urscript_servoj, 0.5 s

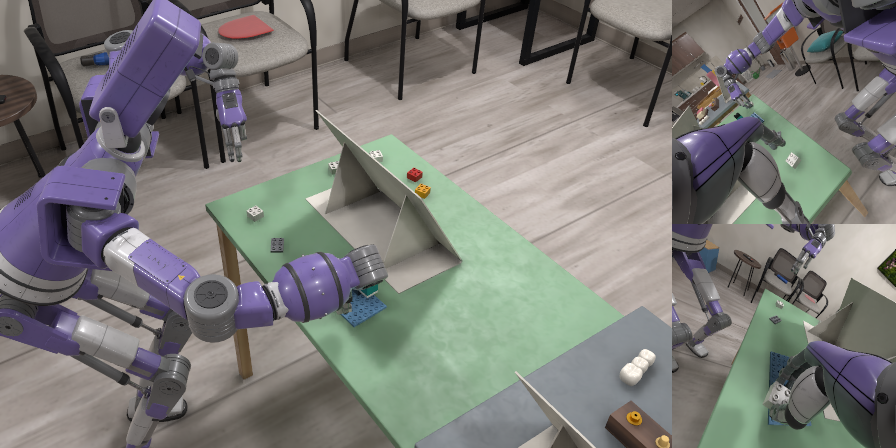R joints 115 44 -77 69 117 -85 -80, 574 -201 796, 0 0 -100, -21 98 0, 25, tips 16 26 124, 24 66 126, 7 67 125, -10 43 56. L joints 126 107 -79 136 124 -71 -48, 308 280 882, 0 0 -100, -27 96 0, 96, tips 15 12 123, 24 -102 126, 6 -106 125, -10 -40 66. Torso joints 263. Base. Camera 522 -1252 1913, 3 76 -65, 100 -4 -1
servoj([1.9992, 0.7660, -1.3364, 1.1957, 2.0355, -1.4764, -1.3975]) # right
rq_move(187) # right
set_thumb([0.016, 0.026, 0.124]) # right
set_index([0.024, 0.066, 0.126]) # right
set_middle([0.007, 0.067, 0.125]) # right
set_ring([-0.010, 0.043, 0.056]) # right
servoj([2.2043, 1.8631, -1.3855, 2.3689, 2.1686, -1.2471, -0.8355]) # left
rq_move(0) # left
set_thumb([0.015, 0.012, 0.123]) # left
set_index([0.024, -0.102, 0.126]) # left
set_middle([0.006, -0.106, 0.125]) # left
set_ring([-0.010, -0.040, 0.066]) # left
set_torso([0.263])
set_base([0.000, 0.000, 0.0000])

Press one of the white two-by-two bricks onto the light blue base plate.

servoj([1.9808, 0.5741, -1.3742, 1.0955, 2.0167, -1.5895, -1.6340]) # right
rq_move(226) # right
set_thumb([0.019, 0.059, 0.111]) # right
set_index([0.022, 0.049, 0.120]) # right
set_middle([0.005, 0.052, 0.119]) # right
set_ring([-0.010, 0.042, 0.057]) # right
servoj([2.2034, 1.8634, -1.3871, 2.3692, 2.1680, -1.2454, -0.8364]) # left
set_index([0.024, -0.106, 0.124]) # left
set_middle([0.006, -0.107, 0.125]) # left
set_base([0.000, 0.000, 0.0001])
